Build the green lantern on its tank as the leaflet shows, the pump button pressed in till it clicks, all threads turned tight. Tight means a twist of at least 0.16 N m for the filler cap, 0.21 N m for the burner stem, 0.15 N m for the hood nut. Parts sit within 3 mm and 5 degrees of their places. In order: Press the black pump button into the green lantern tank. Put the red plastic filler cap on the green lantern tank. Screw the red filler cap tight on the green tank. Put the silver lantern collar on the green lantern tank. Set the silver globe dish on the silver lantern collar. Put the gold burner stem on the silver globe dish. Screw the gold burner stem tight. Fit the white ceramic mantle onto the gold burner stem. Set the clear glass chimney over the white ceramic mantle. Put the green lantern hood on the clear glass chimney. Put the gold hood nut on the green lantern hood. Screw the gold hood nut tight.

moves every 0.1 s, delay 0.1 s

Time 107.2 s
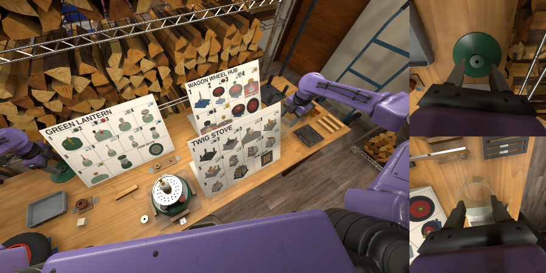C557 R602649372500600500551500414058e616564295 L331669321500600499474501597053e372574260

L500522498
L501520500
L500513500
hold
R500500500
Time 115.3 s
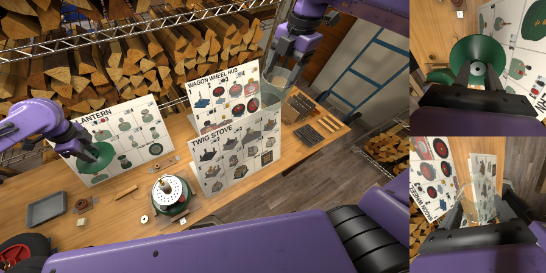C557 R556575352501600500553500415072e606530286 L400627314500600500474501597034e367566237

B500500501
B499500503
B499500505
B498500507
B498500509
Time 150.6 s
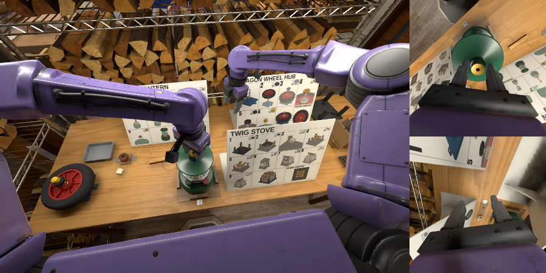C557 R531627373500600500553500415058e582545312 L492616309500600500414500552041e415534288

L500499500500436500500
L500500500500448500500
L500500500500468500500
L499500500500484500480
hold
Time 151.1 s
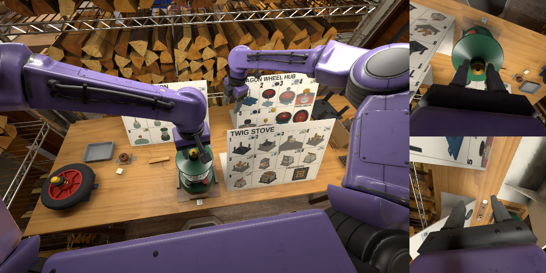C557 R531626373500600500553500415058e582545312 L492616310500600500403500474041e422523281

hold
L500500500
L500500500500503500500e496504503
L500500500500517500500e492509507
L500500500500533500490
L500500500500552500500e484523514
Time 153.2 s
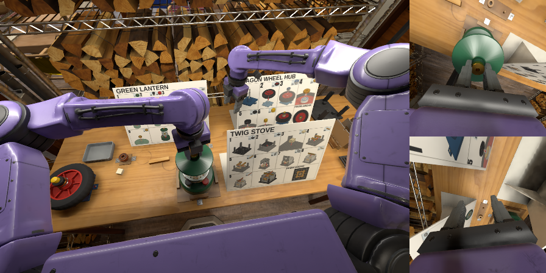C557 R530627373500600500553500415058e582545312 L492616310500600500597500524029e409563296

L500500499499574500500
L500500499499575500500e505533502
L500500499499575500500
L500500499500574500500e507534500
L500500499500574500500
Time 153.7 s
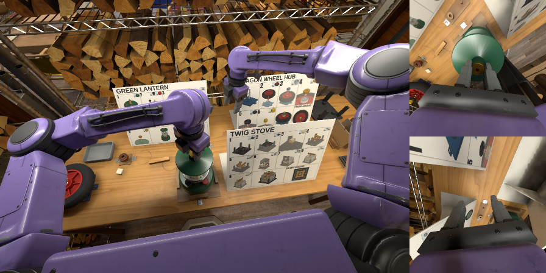C557 R531627373500600500553500415058e582545312 L492616310500600500565500424029e410577297

L500500500500572500500e509533498
L500500500499564500500
L500500500499552500500
L499500500499533500500
hold
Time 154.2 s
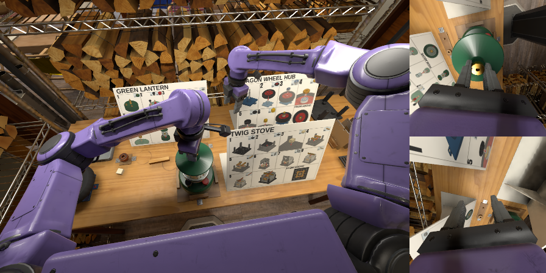C557 R531627373500600500553500415058e582545312 L492616310499600500471500404029e414590297

L500500500500505500500
hold
hold
L500500500500500500512
hold
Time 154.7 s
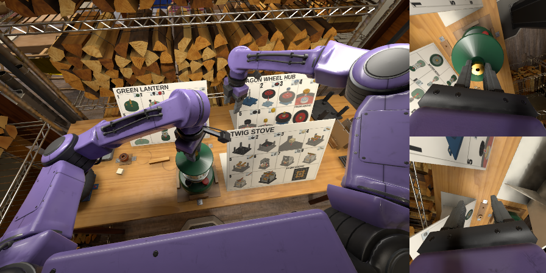C557 R531627373500600500553500415058e582545312 L492616310500600500457500410029e415591297

hold
hold
L499500500500497500500
L499500500500484500500
L500500500500467500500e495490501
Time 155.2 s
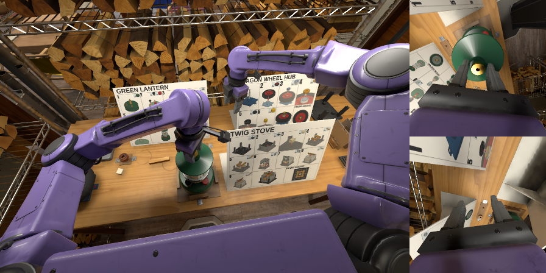C557 R531627373500600500553500415058e582545312 L492616310500600500458500409041e415591297

L500500500500448500500
L500499499500435499500e493475502
L500499500500428500500
L500499499500426500500e492468501
L500500500500426500500
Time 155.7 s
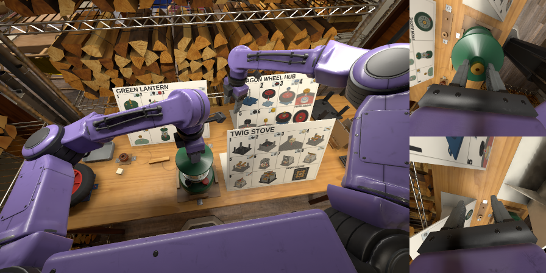C557 R531626373500600500553500415058e582545312 L492616310500600500540500408041e412582297

L500500500500426499500e493470498
L500500500500426500500e495471498
L500499500500426500500
L500499500500426500500e499469497
L500499500501426500500
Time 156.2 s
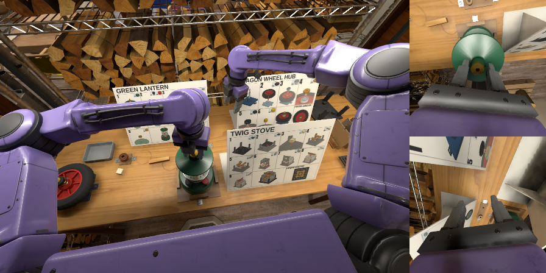C557 R531626373500600500553500415058e582545312 L492616310500600500600500494041e409569297

L500500500500426500500e500469495
L500500500500426500500
L500500500500426500500e502469493
L500499500500426500500
L500499499500426500500e505470492
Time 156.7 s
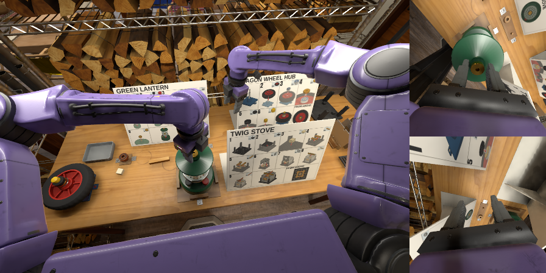C557 R531627373500600500553500415058e582545312 L492616310500600500550500587041e410554294

L500499499500426500500
L499499499500426500500e508470490
L499500500500426500500
L500500500500426500500e511469487
L500500500500426500500
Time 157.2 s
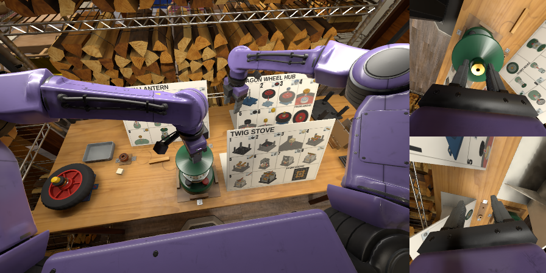C557 R531627373500600500553500415058e582545312 L492616309500600500445500584041e413541290

L500499500500426500500e515469485
L500499500500427500500
L500499500500435500500e516474485
L500499500500447500500
L500500500500467500500
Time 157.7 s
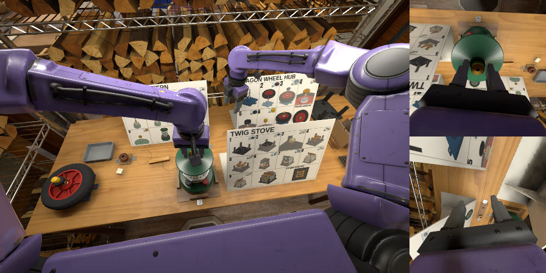C557 R531627373500600500553500415058e582545312 L492616310500600500400500493041e420527284

L500500500500485500480
hold
hold
hold
L500500500500503499500
L500500500500516499490
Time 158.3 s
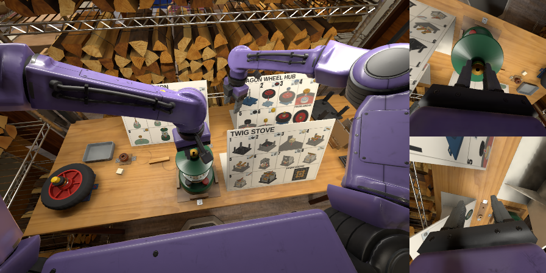C557 R531627373500600500553500415058e582545312 L492616310500600500404500473028e423523281

L500500500500533500500e488515510
L500500500500552500500
L500500500500564500500e480530517
L500500500500571499500
L500500500500573499500e482535516
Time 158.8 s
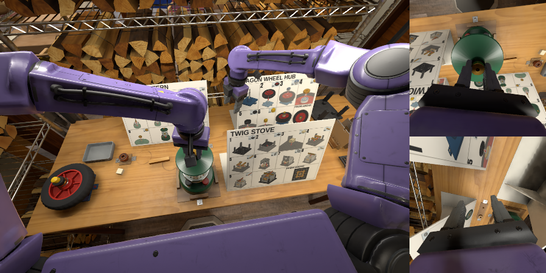C557 R531627373500600500553500415058e582545312 L492616309500600500403500524028e418530285

L500500500500574499500
L500500500500574500500e487535514
L500500500500574500500
L500500500500574500500e491536512
L500500500499574500500
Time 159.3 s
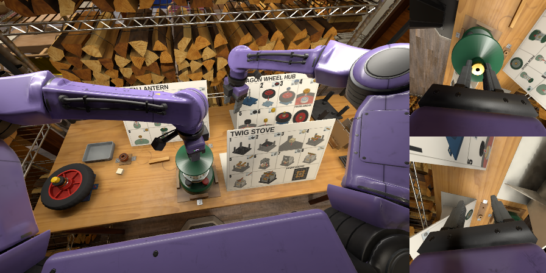C557 R531627373500600500553500415058e582545312 L492616310500600500477500597028e411544291

L500500500499575500500e494534509
L500500500500575500500e496534508
L501500499500574500500
L500500499500574500500e498533506
L500500499500574500500
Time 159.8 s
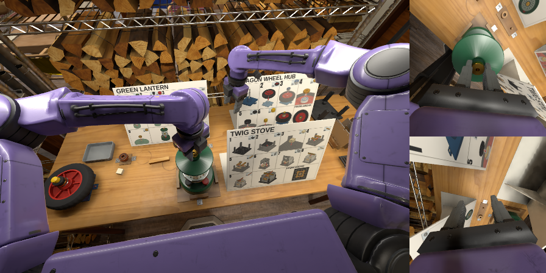C557 R531627373500600500553500415058e582545312 L492616310500600500577500563027e409558295

L500500499500575500500e500534504
L500500499500574500500
L500500499499574500500e504535503
L500500499499574500500
L500500499499575500500e506535501
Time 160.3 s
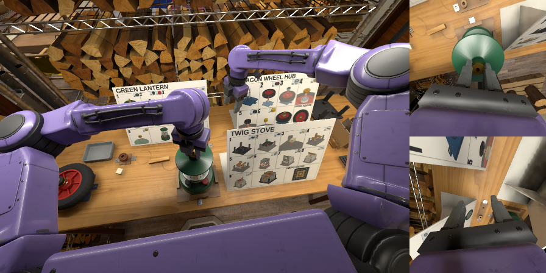C557 R530626373500600500553500415058e582545312 L492616310500600500591500459027e409571297

L500500499500574500500
L500500499500574500500e509533499
L500500500499572500500
L500500500499565500500
L500500500500553500500
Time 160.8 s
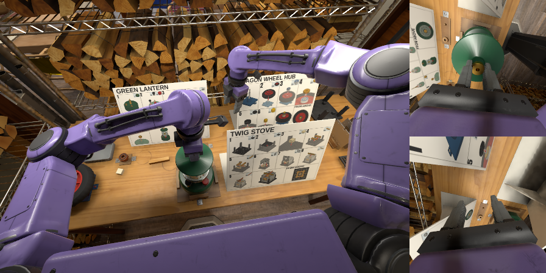C557 R531627373500600500553500415058e582545312 L492616309500600500505500400027e412586297

L500500500500533500500
hold
hold
hold
hold
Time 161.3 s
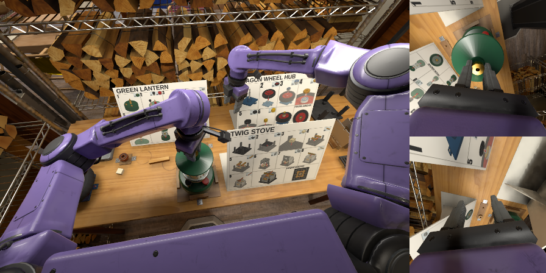C557 R531626373500600500553500415058e582545312 L492616310500600500457500410027e414591297

L500500500500500500514
hold
hold
hold
L499500500499492500500e501500500
L499500500500476500500
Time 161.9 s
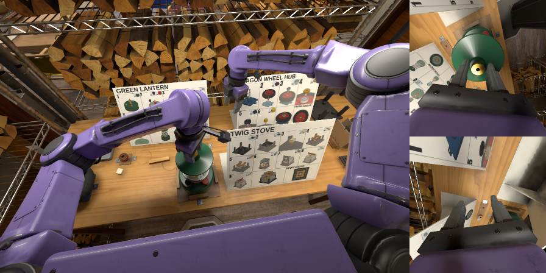C557 R531627373500600500553500415058e582545312 L492616310500600500458500409041e414591297

L500500500500457500500
L500500500500441500500e491476502
L500500499500432499500
L500500499500427499500e490471500
L500499500500426500500
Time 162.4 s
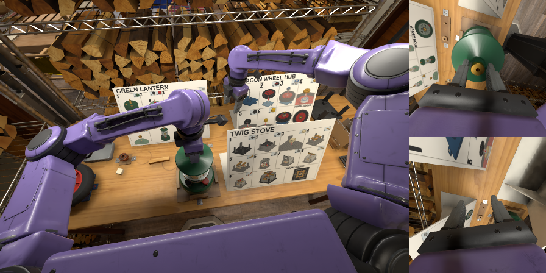C557 R531626373500600500553500415058e582545312 L492616310500600500529500404041e412584297

L500499500500426500500e495469500
L500499500500426500500
L500500500500426500500e497470498
L500499500500426500500
L500500500500426500500e498469496
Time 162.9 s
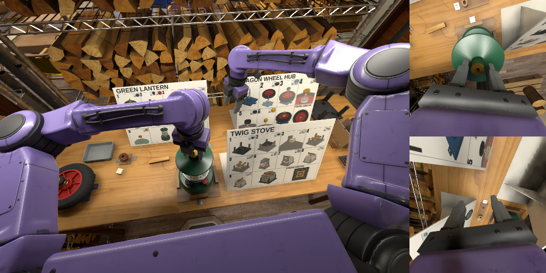C557 R531626373500600500553500415058e582545312 L492616310500600500599500483041e409570297

L500499499500426500500e498469495
L500499499500426500500
L500499500500426500500e502469494
L500500500500426500500
L500500500500426500500e505469492
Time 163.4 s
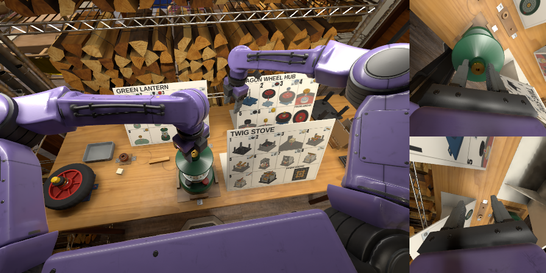C557 R531627373500600500553500415058e582545312 L492616310500600500559500580041e409556295

L500500500500425500500e506469491
L500499500500425500500
L500499500500426500500e509469489
L500499500500426500500
L500500499500426500500e513470488
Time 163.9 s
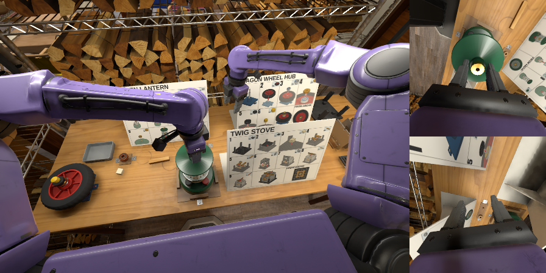C557 R531626373500600500553500415058e582545312 L492616310500600500454500589041e412542291

L500500500500426500500
L500500500500426500500e516469485
L500499500500431500500
L500499500500440500500e515476485
L500499500500457500500
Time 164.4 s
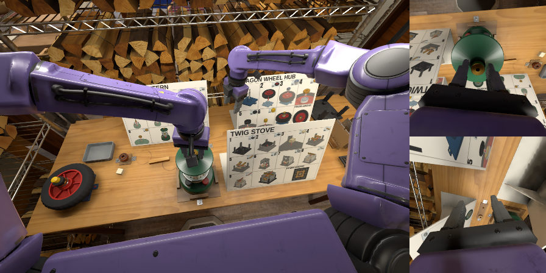C557 R531627373500600500553500415058e582545312 L492617310500600500400500502041e419528285

L500500500500476500500
L499500500500491500480
hold
hold
hold
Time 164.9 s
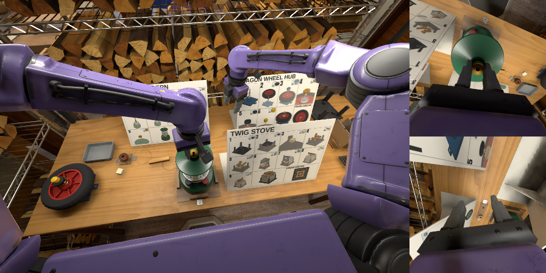C557 R531626373500600500553500415058e582545312 L492616310500600500404500472027e422523281

L500500500500509500500
L500500500500525500492
L500500500500543500500e485519512
L500500499500559500500
L500500499500568500500e480532518
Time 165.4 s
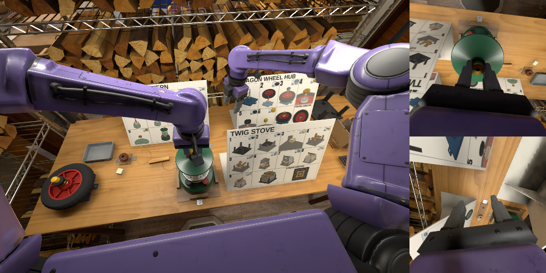C557 R531626373500600500553500415058e582545312 L492616310500600500400500504027e420526283

L500500500500573500500
L500500500500574500500e483535516
L500500500499574500500
L500500500499574500500e488535513
L500500500499574500500
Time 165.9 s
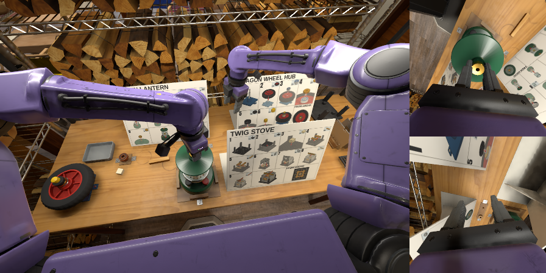C557 R531627373500600500553500415058e582545312 L492617310500600500457500590027e413540290

L500500500499574500500e491536511
L500500500499574500500
L500500500499574500500e493534508
L500500500499575500500
L500500500499575500500e496533506
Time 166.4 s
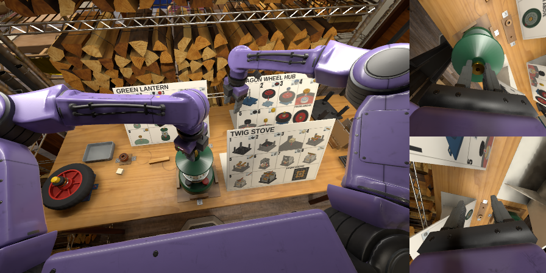C557 R531627373500600500553500415058e582545312 L492617310500600500561500579027e410554294

L500500500500574500500e500535506
L500500500500574500500
L500501500500574500500e502534504
L500501500500575500500
L500501500500574500500e505535502
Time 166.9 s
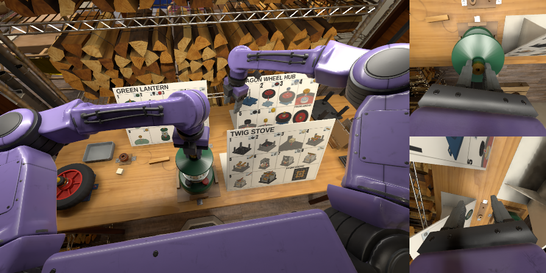C557 R531627373500600500553500415058e582545312 L492617310500600500598500480027e409568297

L500502500499574500500
L500502500499575500500e506535500
L500502500500576500500
L500502499500576500500e509535498
L499502499500571500500
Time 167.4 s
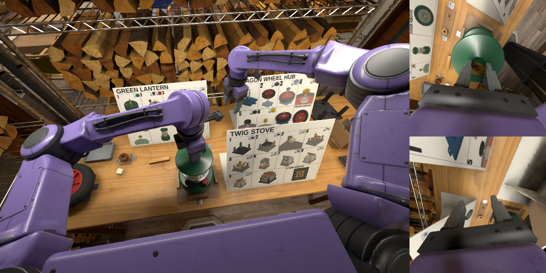C557 R530627373500600500553500415058e582545312 L492617310500600500527500404030e411582297

L500502500499561500500
L500502500500544500500
L501502500500525500500
hold
hold
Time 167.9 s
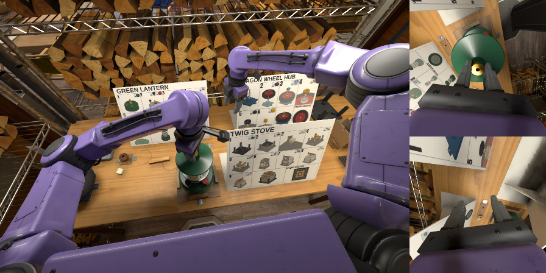C557 R531627373500600500553500415058e582545313 L492617310500600500459500409029e414592296

hold
L500501500500501501518
hold
hold
L500500499500500500500
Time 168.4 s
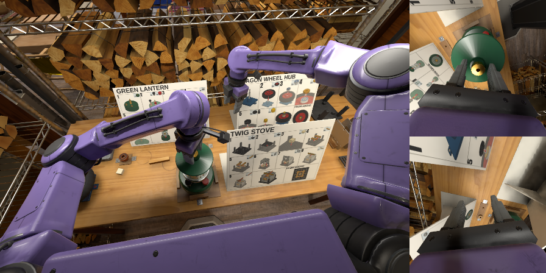C557 R531627373500600500553500415058e582545312 L492617310500600500457500410047e414592296

L500499499
L500491499
L498483500500499500500
L491480500500494500500
L481483499500487500540e481484496
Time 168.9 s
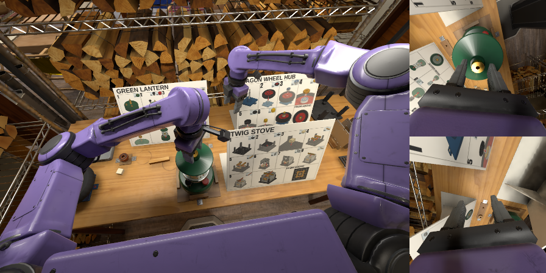C557 R531627373500600500553500415058e582545312 L491614310500600500458500409047e414589297

L464488498500478500540
L449492498500472500540
L438496499500467500514
L434500499500465500500
L434504500499463500500e445496454
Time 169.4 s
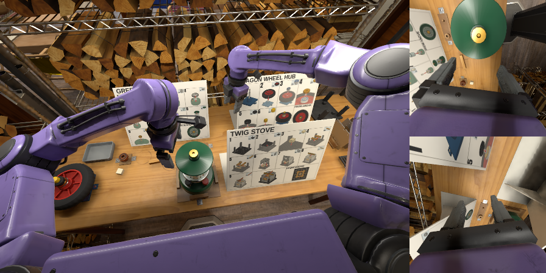C557 R531627373500600500553500415058e582545312 L473610309500600501492501400094e399582291

L434507499499463500500e451499450
L435510499499463500500e457500447
L434512498500464501500e459499442
L434514497500465501500e466497441
L435516495500465501500e472496441
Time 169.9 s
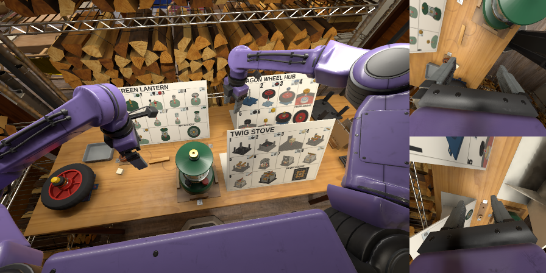C557 R531627373500600500553500415058e582545312 L445613309501600500545500411094e378582269

L436516494499466501500
L436517492499468501500
L436517491500470500500
L437518488500472500500
L439517486500473501500
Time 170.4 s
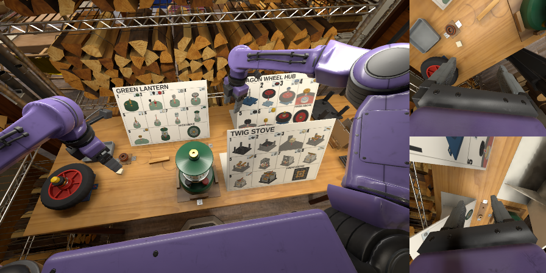C557 R531626373500600500553500415058e582545312 L418620306501600500582499442094e367578243

L442516485500476501500
L452512487500479501500
L464509489500484500500
L480505493500490500500
L491503497
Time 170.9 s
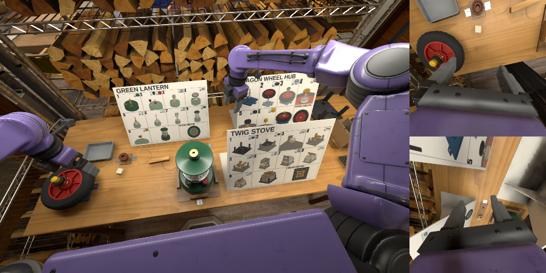C557 R531626373500600500553500415058e582545312 L396626301500600500596500471094e367570223

hold
hold
hold
hold
hold
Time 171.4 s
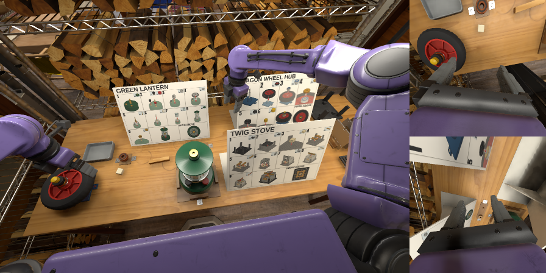C557 R531626373500600500553500415058e582545312 L395627300500600500596500473094e367570221

hold
hold
hold
hold
hold
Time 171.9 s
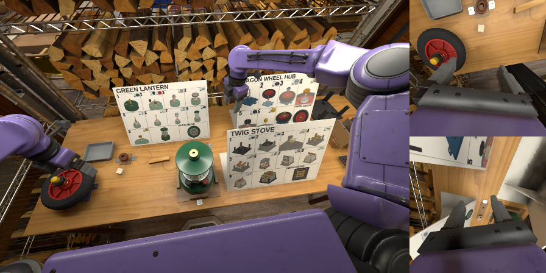C557 R531626373500600500553500415058e582545312 L395627300500600500596500473094e367570221

done
